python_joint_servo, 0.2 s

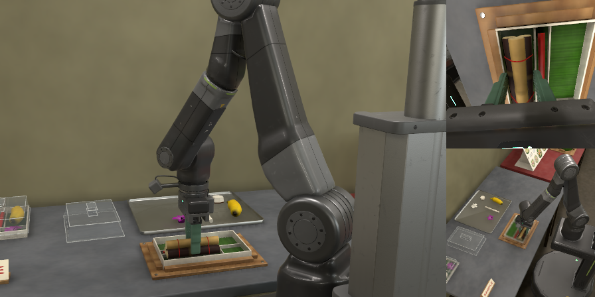R joints -35 29 116 1 35 -52, 372 138 49, 0 1 -100, 100 -7 0, 41. Torso joints 456. Base. Camera -664 474 504, 91 -36 -20, -36 -93 2
arm.servo_j([-0.604, 0.508, 2.017, 0.009, 0.611, -0.904])
arm.gripper.move(0.041)
torso.move(0.456)
base.move(0.000, 0.000, 0.000)

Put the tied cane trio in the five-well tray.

arm.servo_j([-0.606, 0.525, 2.021, 0.009, 0.590, -0.903])
arm.gripper.move(0.056)
